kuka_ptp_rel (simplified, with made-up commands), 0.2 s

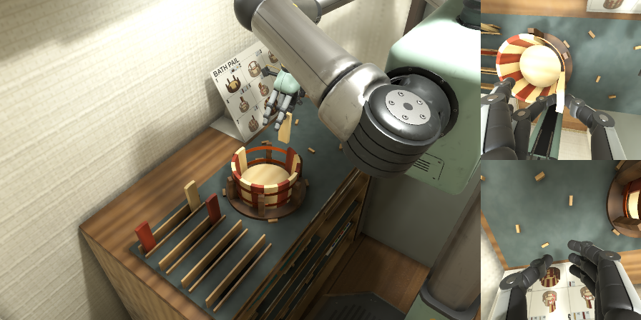R joints 98 39 -118 91 -67 6 53, 563 -261 199, 0 0 -100, 3 100 0, 24, tips 0 -22 145, 23 20 146, 0 20 146, -23 20 146. L joints 107 -12 -117 82 -69 22 -85, 485 -82 262, 0 11 -99, 5 -99 -11, 6, tips 0 12 144, 23 -78 145, 0 -11 146, -23 -85 142. Torso joints 929. Base. Camera -62 683 951, 51 -52 -68, -74 -67 -5

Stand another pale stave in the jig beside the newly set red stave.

R: PTP_REL {A1 0.01, A2 0.08, A3 -0.01, A4 0.04, A5 0.02, A6 -0.01, A7 -0.04}
R: GRIP(24.2)
L: PTP_REL {A1 0.03, A2 -0.28, A3 -0.07, A4 -0.14, A5 -0.15, A6 0.17, A7 -0.09}
L: GRIP(0.0)
